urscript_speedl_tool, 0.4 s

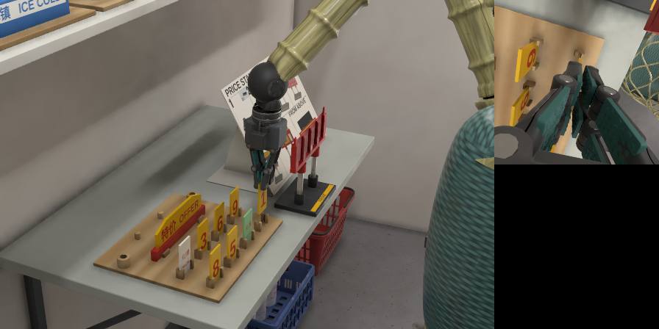R 52 734 1397, -1 100 0, 91 0 -42, 3. Base. Camera 866, 1 45 89, 100 -2 0

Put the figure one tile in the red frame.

speedl(in_tool([-0.001, -0.001, -0.011, 0.00, 0.00, 0.00]), a=5)
rq_move(255)
set_base([0.000, 0.000, 0.000])
